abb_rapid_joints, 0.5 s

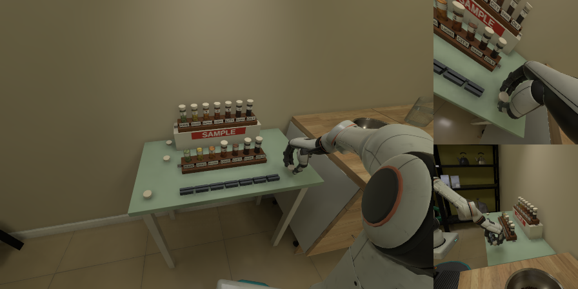R joints 22 6 112 26 45 -76, 605 -105 59, 0 0 -100, 95 31 0, 26, tips 21 42 176, 34 90 178, 9 89 177, -14 57 90, -30 55 81. Torso joints 355. Base. Head 7 38. Camera 26 167 614, 78 10 -62, 13 -99 0
MoveAbsJ [21.5,5.7,111.7,25.9,45.4,-76.1], vmax, fine, tool0;
g_MoveTo 26.0;
Set_thumb [21.4,42.1,176.1];
Set_index [33.6,89.7,178.0];
Set_middle [8.5,89.2,177.3];
Set_ring [-13.7,57.2,89.5];
Set_little [-29.7,55.3,81.1];
Set_torso [355.3];
Set_base [0.0,0.0,0.0];
Set_head [7.5,38.3];

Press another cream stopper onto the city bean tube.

MoveAbsJ [8.0,2.6,107.1,13.4,45.1,-53.0], vmax, fine, tool0;
g_MoveTo 10.3;
Set_thumb [24.4,72.3,166.1];
Set_index [31.6,73.6,173.0];
Set_middle [7.7,75.1,172.2];
Set_ring [-14.6,58.3,81.8];
Set_little [-29.6,57.4,74.7];
Set_base [0.0,-0.1,0.0];
